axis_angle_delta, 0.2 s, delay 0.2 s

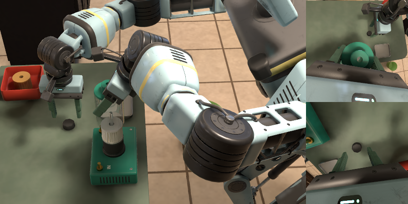R 648 -69 856, 0 1 -100, 99 -13 -1, 60. L 533 73 1017, 50 -21 -84, -38 -93 0, 68. Base. Camera 505 933 1786, -8 -74 -67, -99 11 0

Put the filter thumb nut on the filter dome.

right position: 0.0 0.0 -0.2; rotation: -0.19 -0.75 0.64 0.7; gripper: 5.9
left position: -0.1 0.0 -4.2; gripper: 6.2
base: 0.0 0.0 0.0
